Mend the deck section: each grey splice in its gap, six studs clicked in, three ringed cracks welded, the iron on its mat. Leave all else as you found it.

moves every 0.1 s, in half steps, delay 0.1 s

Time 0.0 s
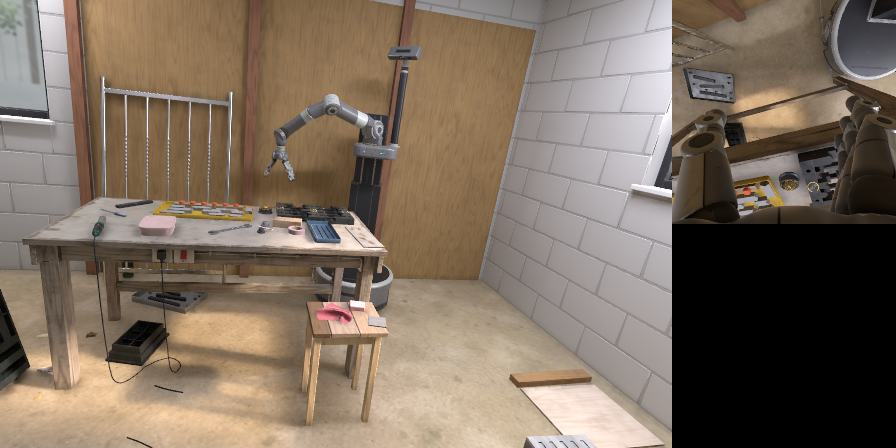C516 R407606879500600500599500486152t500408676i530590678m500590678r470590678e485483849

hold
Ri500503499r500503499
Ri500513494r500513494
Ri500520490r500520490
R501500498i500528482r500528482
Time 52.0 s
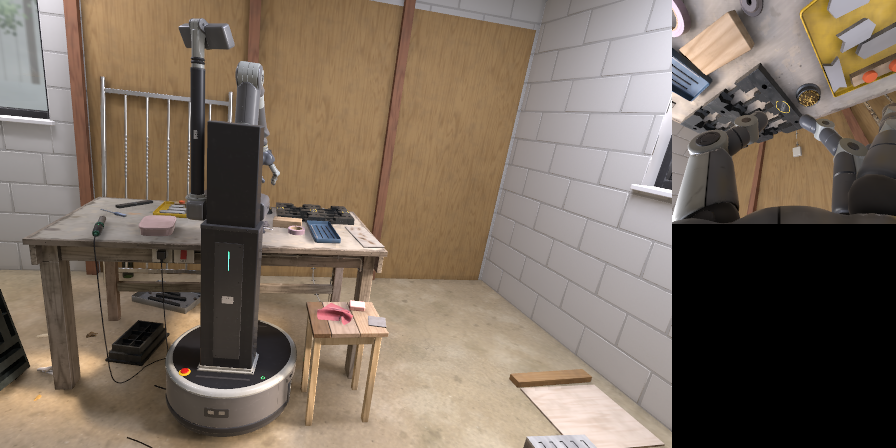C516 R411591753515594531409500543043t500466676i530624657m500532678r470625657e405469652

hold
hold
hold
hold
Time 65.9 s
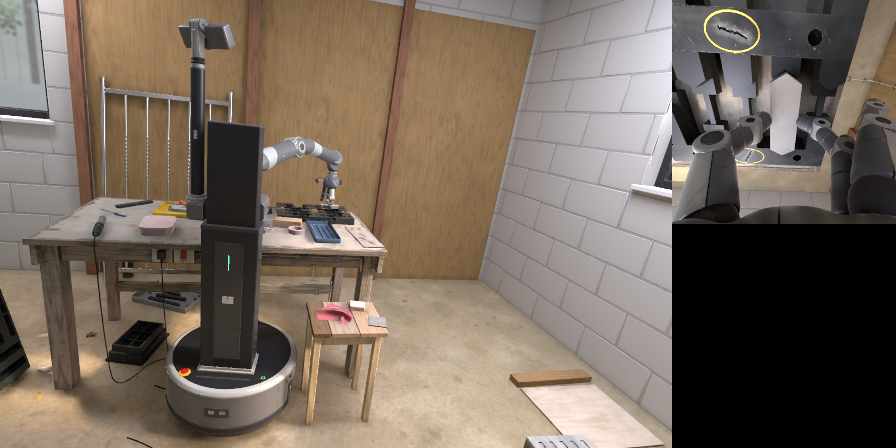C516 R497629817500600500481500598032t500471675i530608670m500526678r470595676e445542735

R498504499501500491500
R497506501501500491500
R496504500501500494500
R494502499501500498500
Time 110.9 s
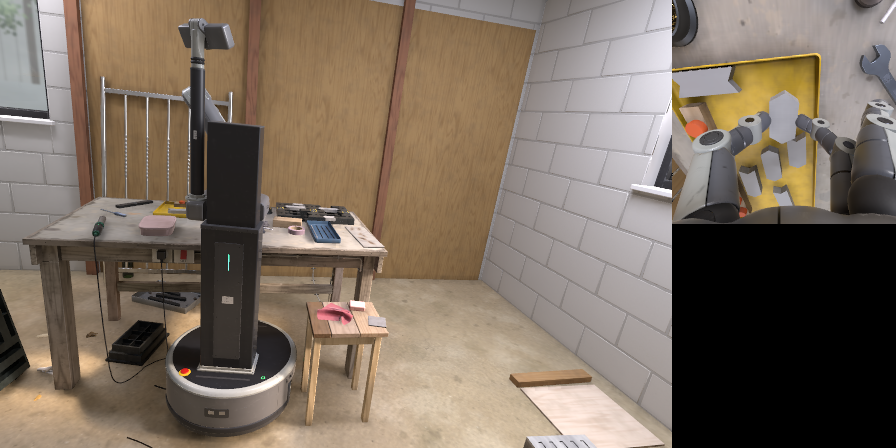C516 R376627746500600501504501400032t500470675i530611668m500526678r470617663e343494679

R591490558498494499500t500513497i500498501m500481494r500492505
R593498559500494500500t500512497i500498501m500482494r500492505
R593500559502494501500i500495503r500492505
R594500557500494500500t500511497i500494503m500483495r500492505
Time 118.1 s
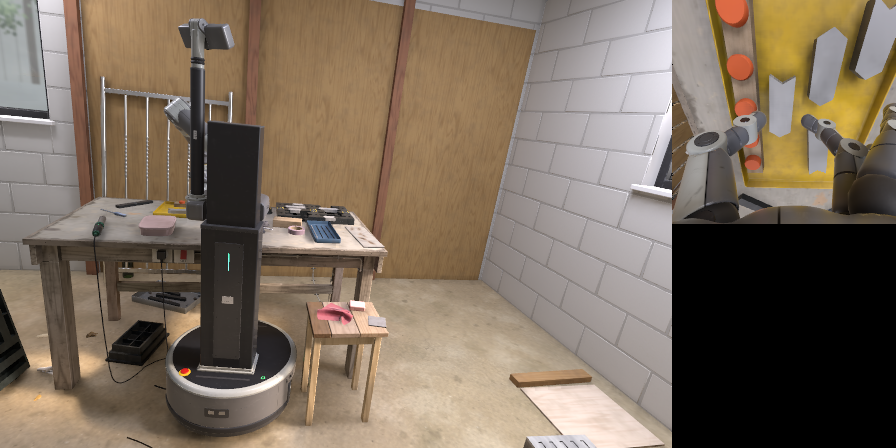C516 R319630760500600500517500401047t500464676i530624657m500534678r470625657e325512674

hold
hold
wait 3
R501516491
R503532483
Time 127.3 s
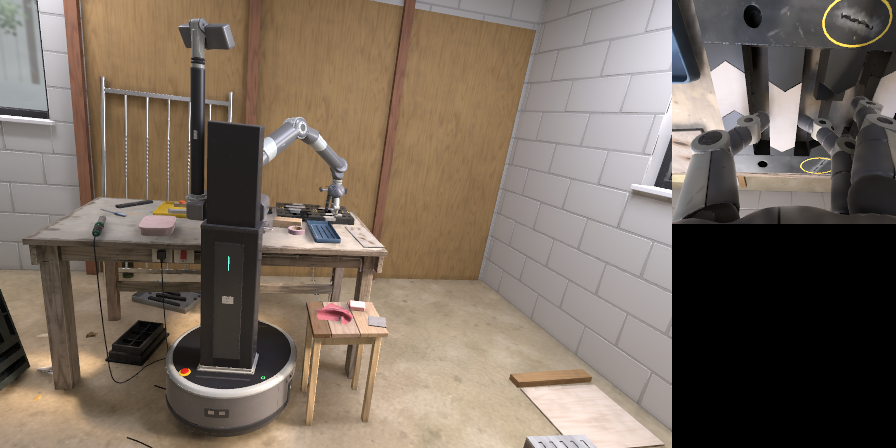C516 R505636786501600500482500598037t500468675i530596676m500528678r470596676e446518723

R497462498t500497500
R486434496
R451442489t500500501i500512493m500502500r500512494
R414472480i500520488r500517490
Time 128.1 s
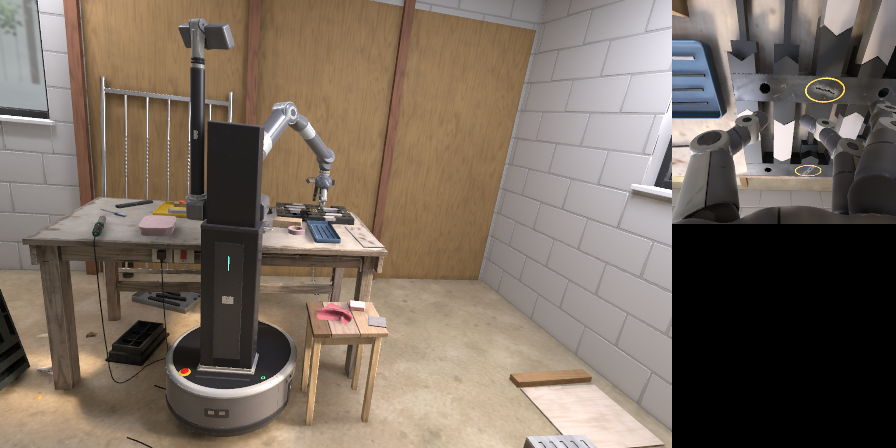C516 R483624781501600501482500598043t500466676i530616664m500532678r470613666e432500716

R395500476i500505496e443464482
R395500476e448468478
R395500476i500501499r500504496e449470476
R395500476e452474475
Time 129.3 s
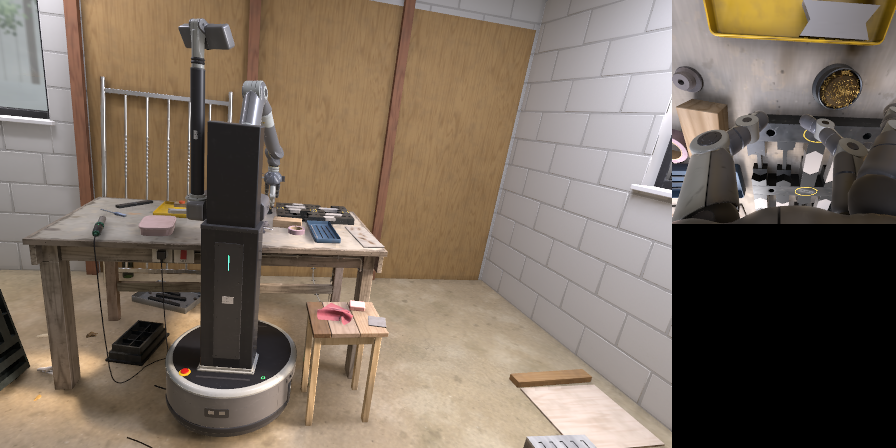C516 R413624766501600500482500598043t500466676i530625657m500532678r470621660e399482700

R395500476
R395500476
R395498476
R395500476
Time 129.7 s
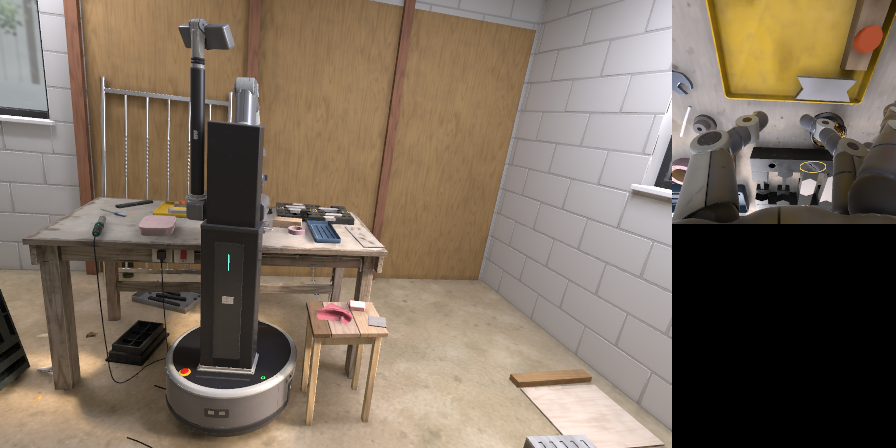C516 R390624761501600500482500598043t500466676i530625657m500532678r470621660e391480695

R395500476
R395500476
R396500474
R396500474
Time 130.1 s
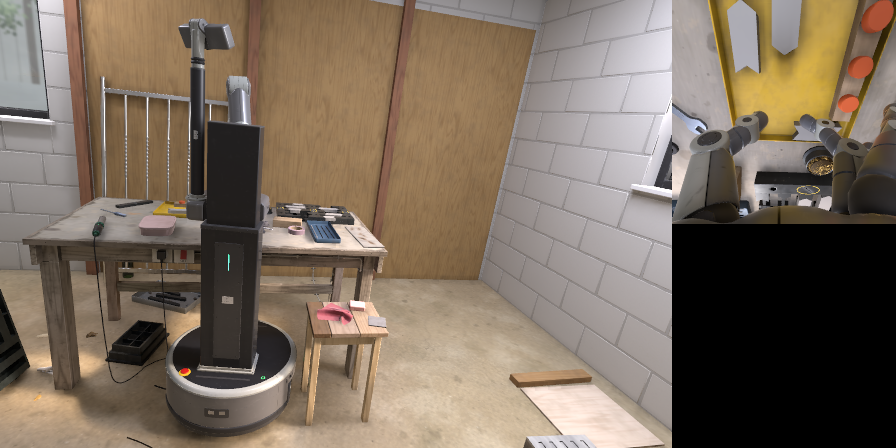C516 R367624755501600500482500598043t500466676i530625657m500532678r470621660e382480692

R397500477
R400504479
R428524484
R460542489
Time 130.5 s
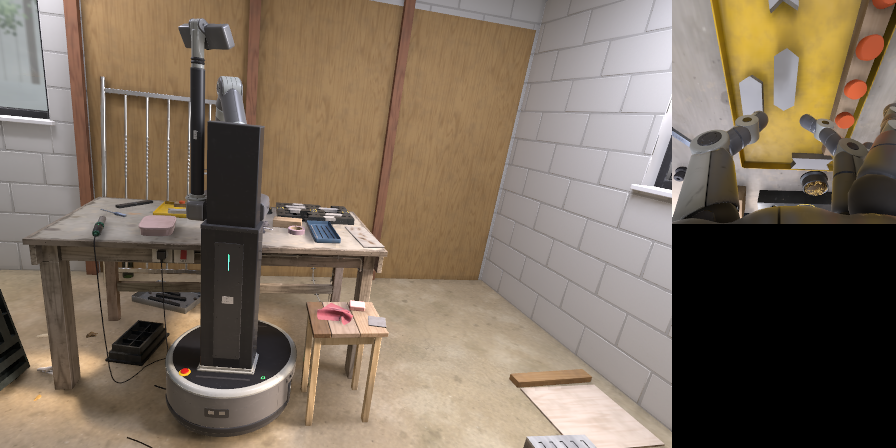C516 R344624750501600500482500598043t500466676i530625657m500532678r470621660e373482690

R483532497e478514513
R496510500e492504502
Re500498500
hold
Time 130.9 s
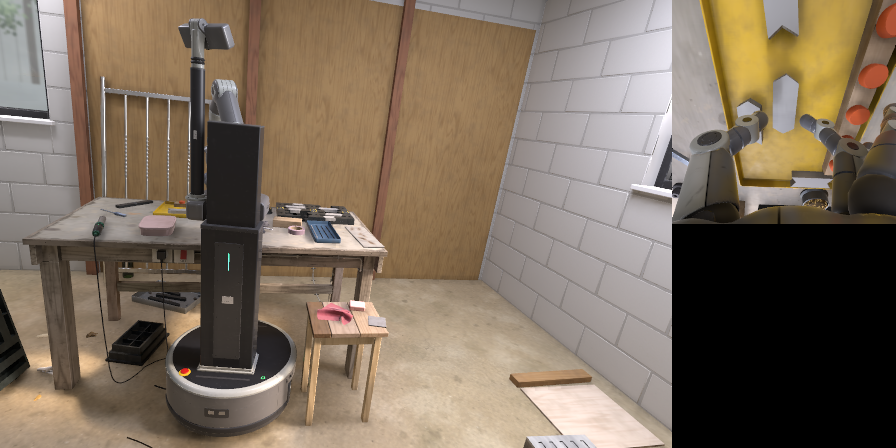C516 R338630749501600500481500598043t500466676i530625657m500532678r470621660e368485693

hold
hold
hold
hold
R500518500
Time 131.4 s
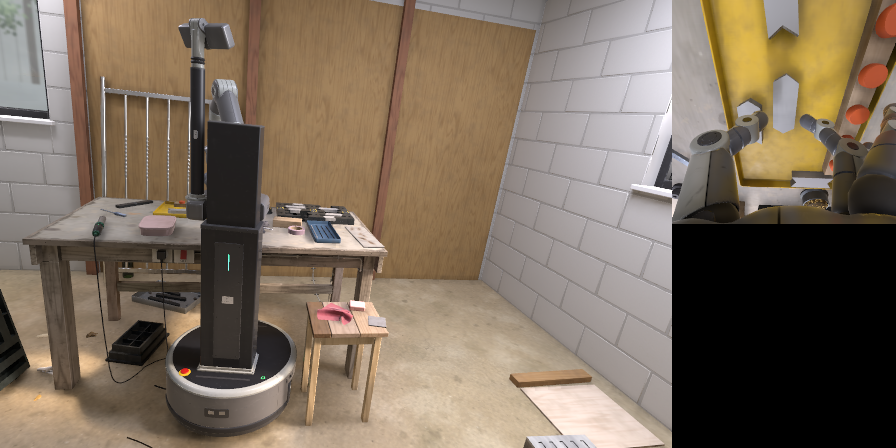C516 R338630749500600500481500598043t500466676i530625657m500532678r470621660e368485693

R499536502
R501538503
R502528501t500505500m500495500r500503497
R501518498t500506500m500494500
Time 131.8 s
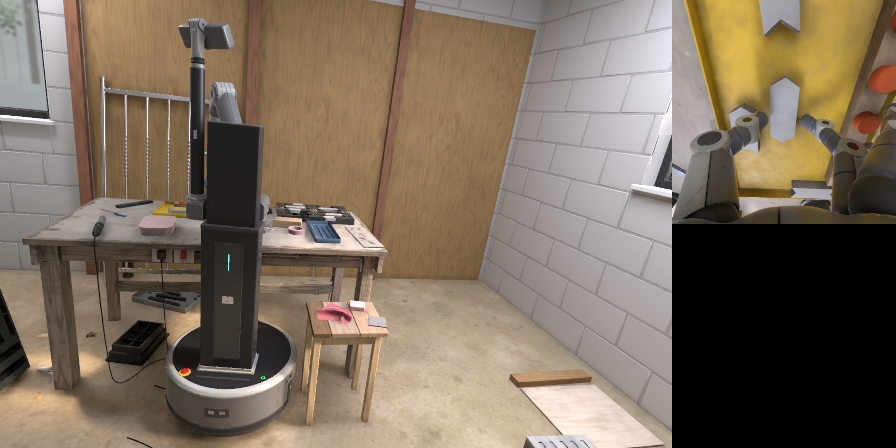C516 R338637749501600500481500598043t500466676i530625657m500532678r470621660e366488696

R498510499
R500504500t500503499i500499501m500496499
Rt500507497i500495504m500489496r500501499
Rt500511496i500493506m500483494r500497503
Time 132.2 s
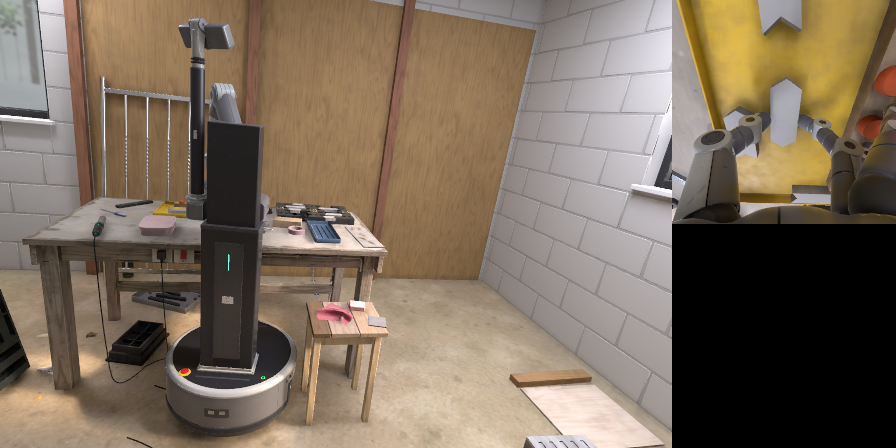C516 R338639749500600500481500598035t500470676i530624657m500528678r470620661e365489698

Rt500510497i500492506m500484495r500493505
R500492500t500512496i500492506m500482494r500492506
R500462500i500492506m500481494r500492506
R506432501t500513496i500492505r500492505
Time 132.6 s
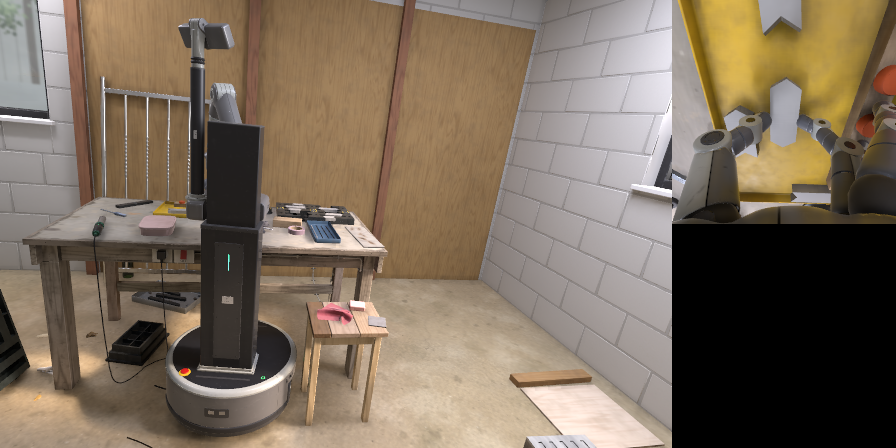C516 R338637749501600500481500598033t500471675i530615664m500527678r470614666e365489698

R537430504i500492505r500493505
R573450507i500492505m500480494
R596474512i500492505r500495503
R605492513i500492504r500500499
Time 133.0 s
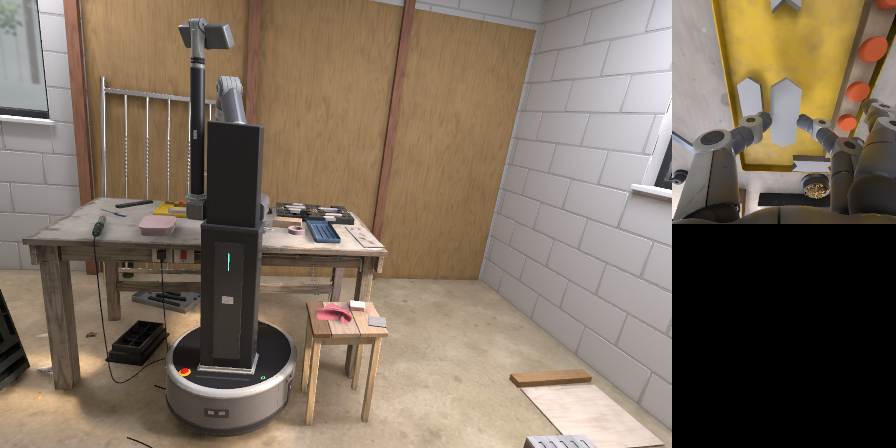C516 R349624750500600501481499598032t500471675i530606670m500527678r470607671e374482690

R608500512t500512497i500492504m500481494
R609500510i500493504m500482494r500499500
R608498512t500511497i500495503r500493503
R606498511500500500500
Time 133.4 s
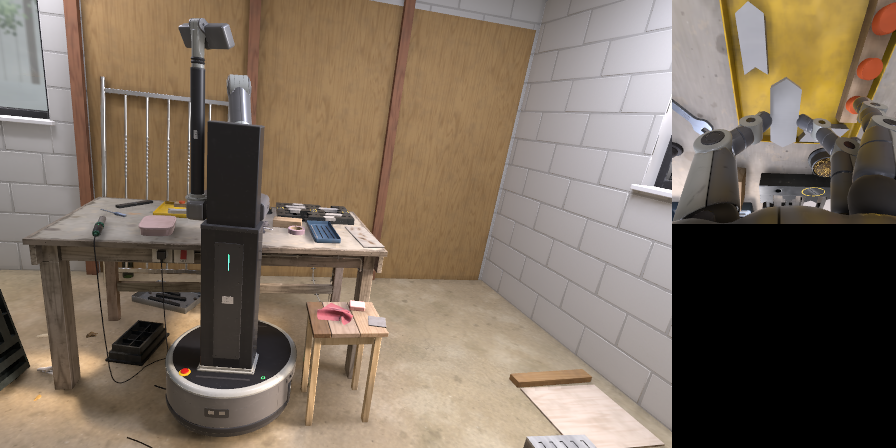C516 R373624753500600500481500598032t500471676i530597675m500527678r470605671e384479691

R606500511t500510497m500484495r500493504
R609500510r500494503
R608498512
R608498512m500485495r500497501
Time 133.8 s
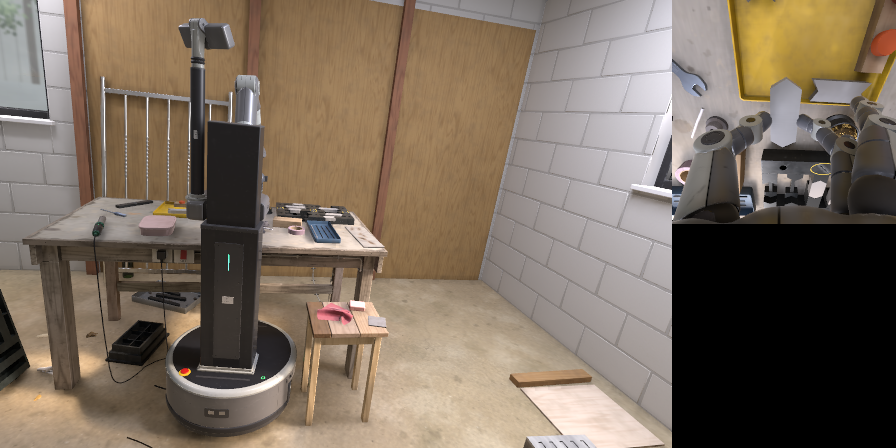C516 R397624755499600500481500598032t500471676i530595676m500527678r470596676e393478692

R608500512
R608500512
R608500512e531510519
R608498512
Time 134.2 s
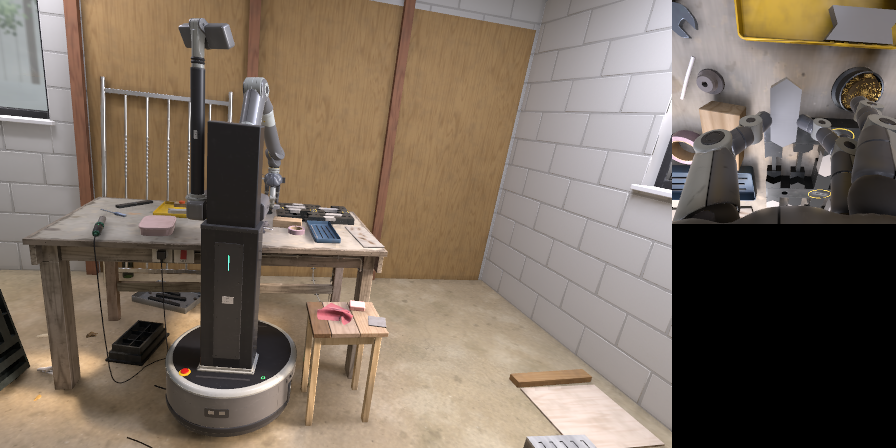C516 R421624757499600500481500598033t500471676i530595676m500527678r470594676e402479695

R606498511
R609500510
R608500512
R601502510
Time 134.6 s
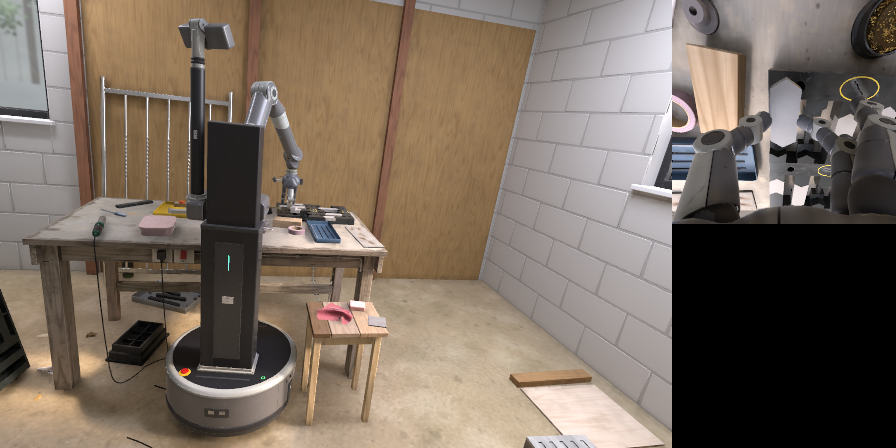C516 R445624759499600500481500598033t500471676i530595676m500527678r470594676e411482700

R577520508
R551536505
R523526505
R506508501
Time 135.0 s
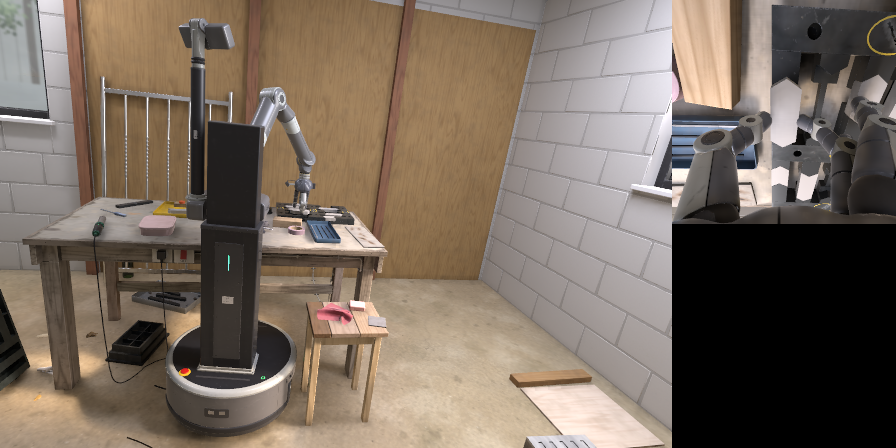C516 R460629761499600500481500598033t500471676i530595676m500527678r470594676e420487706

hold
hold
hold
hold
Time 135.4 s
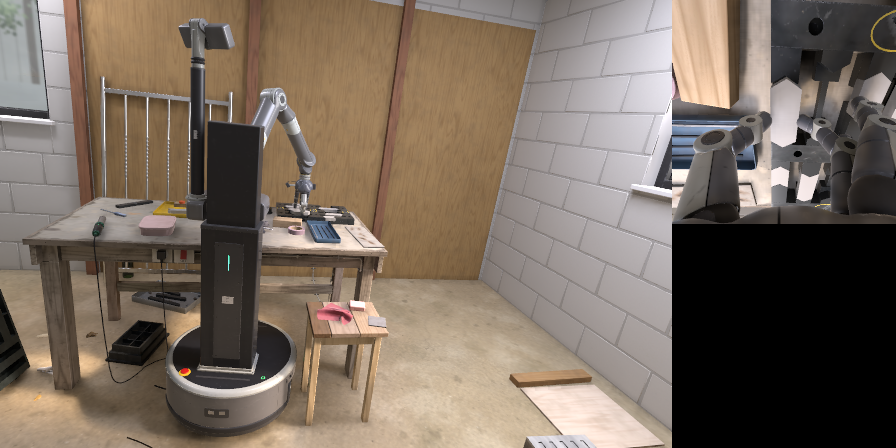C516 R460629761500600500481500598033t500471676i530595676m500527678r470594676e420488706

hold
R501502498499500497500
R503506499501500494500
R501508498501500491500
R497508498502500489500
R492504498
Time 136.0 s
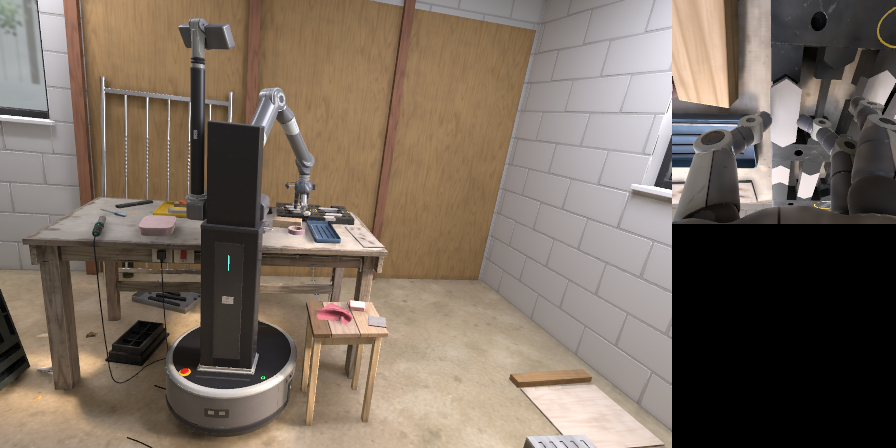C516 R461630761504600500481500598033t500471676i530595676m500527678r470594676e419488707

R494500499
R500504500500500504500
R502508501498500511500
R503510502498500511500
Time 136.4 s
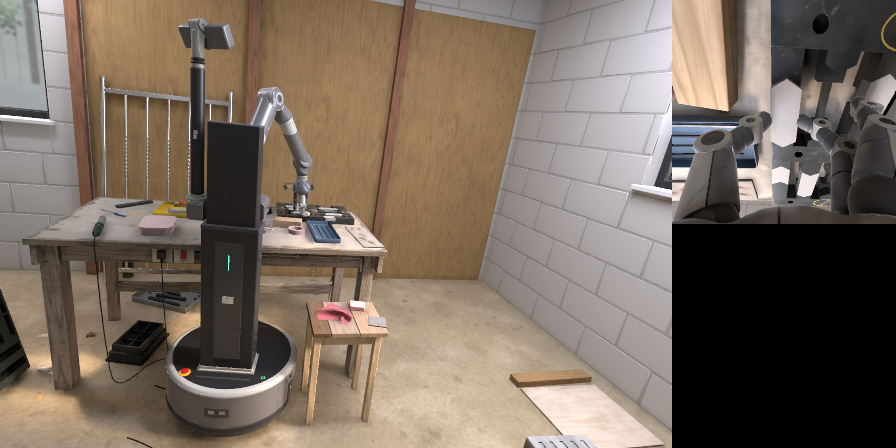C516 R460631761506600501481500598033t500471676i530595676m500527678r470594676e418488707

R503514502499500506500
R503516499
R501514498
hold
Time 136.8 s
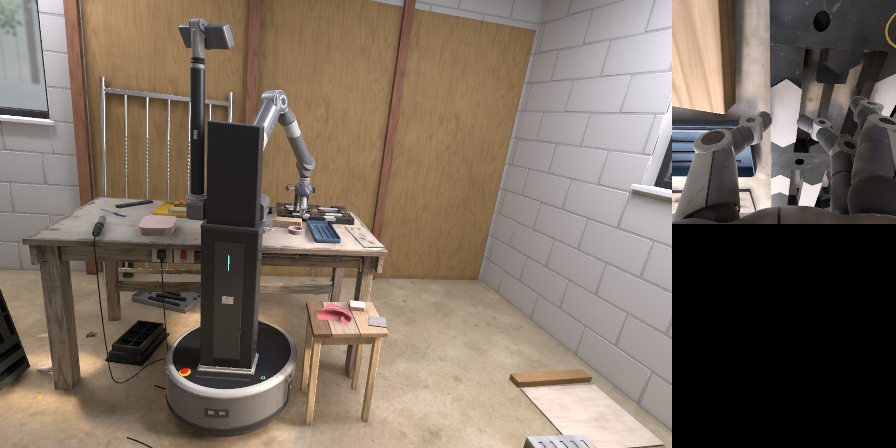C516 R460634761500600500481500598033t500471676i530595676m500527678r470594676e422490709

R500502500
hold
hold
R500500500499500502500t500507498m500488496
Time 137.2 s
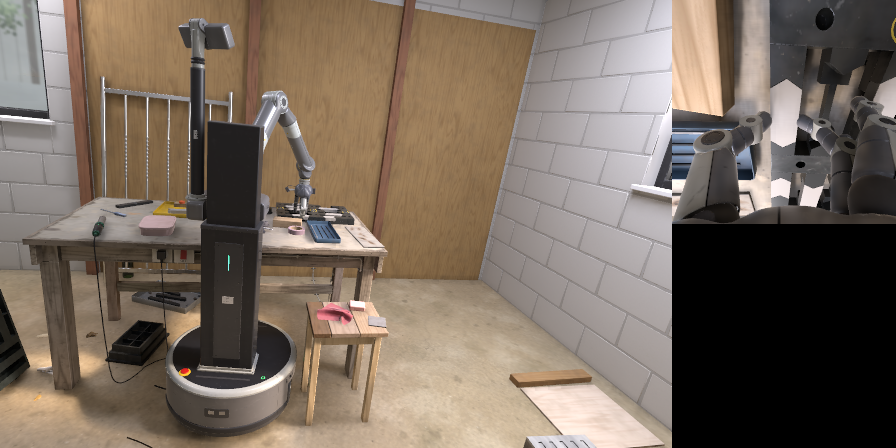C516 R460635761500600500481500598033t500471676i530595676m500527678r470594676e422491709

Rt500502499m500496499
R500498500t500499500m500501500
Rt500498500m500502500
R500498500t500497500m500503500
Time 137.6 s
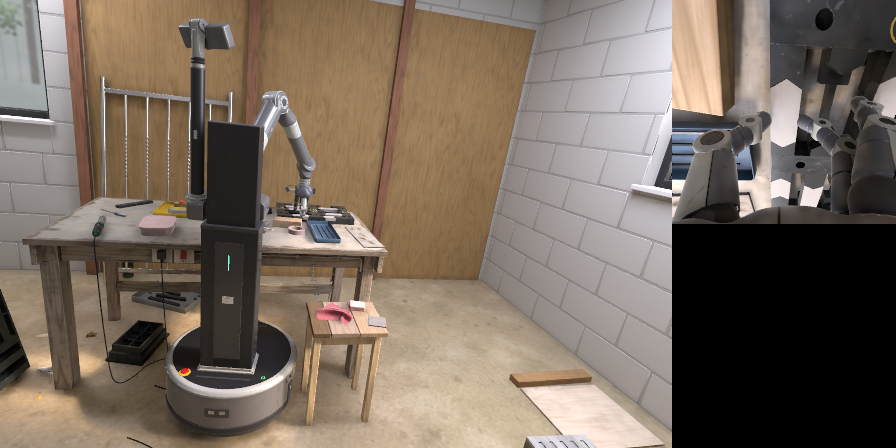C516 R460635761500600500481500598035t500470676i530595676m500528678r470594676e422491709

R500492500t500497500m500503500
R496460500m500502500
R482434498t500498500i500513493r500514493
R446446493500498500500i500517491r500517491
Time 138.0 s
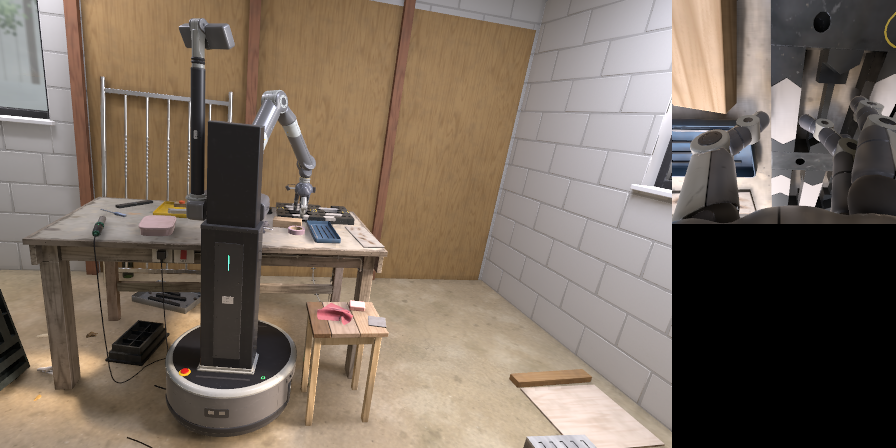C516 R460632761500600499481500598041t500467676i530595676m500531678r470594676e421489707

R411476485500496500500i500520488r500517490
R393494484t500499500i500516489r500516489
R391498483500498500500i500513490r500514489
R391500483499498502500i500509492r500511491
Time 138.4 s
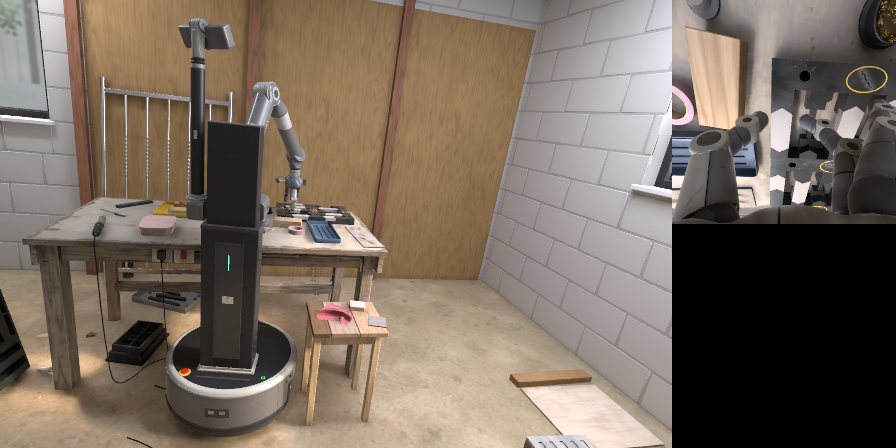C516 R443624758500600500480500598042t500466676i530615665m500532678r470613666e412482699

R390500484499496502500
R390500484i500503498r500503497
R391500483500498500500r500502499
R391500483500498500500
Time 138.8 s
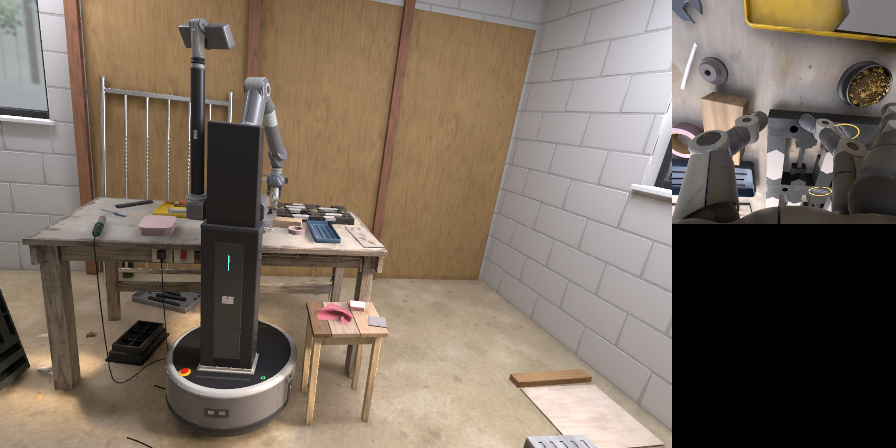C516 R419624755500600500478500597042t500466676i530624657m500532678r470623658e403479694

R391500483499496502500
R391500483499496502500
R393500484
R391500483499498502500
